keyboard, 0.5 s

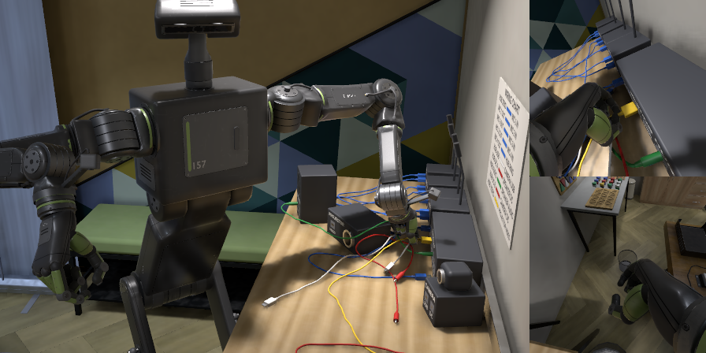R -269 505 840, 54 84 1, -33 22 -92, 8, tips 18 31 106, 18 64 108, 6 44 74, -10 40 66, -21 39 60. L 418 767 1528, 32 95 -4, -20 2 -98, 0, tips 15 -41 104, 20 -48 106, 6 -44 64, -10 -40 58, -21 -40 52. Base. Camera 794, 0 35 94, 100 0 0

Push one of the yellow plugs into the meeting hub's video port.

R> x1 L> d2 f1 w2 thumb 3 -9 -10 index 3 8 -12 middle 0 0 -1 ring -1 -1 -1 little -1 -1 -1
